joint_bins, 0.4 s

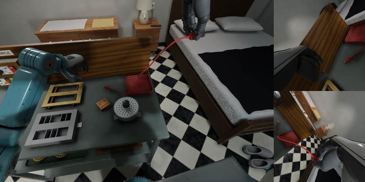R joints 137 51 -92 125 89 -104 67, 397 -243 411, -2 -27 -96, 100 -7 0, 10, tips 16 34 124, 24 59 126, 7 59 126. L joints 50 17 -31 91 28 -73 2, 618 119 163, 24 1 -97, -84 50 -20, 29, tips 15 -25 124, 24 -69 125, 6 -69 125. Torso joints 352. Base. Camera 128 -19 554, 62 -16 -77, -26 -97 0

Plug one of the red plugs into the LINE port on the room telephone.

132 137 135 129 136 130 119 0 128 128 128 128 128 128 128 128 128 157 93 90 42 124 156 119 79 128 128 128 128 128 128 128 128 128 128 128 128 128
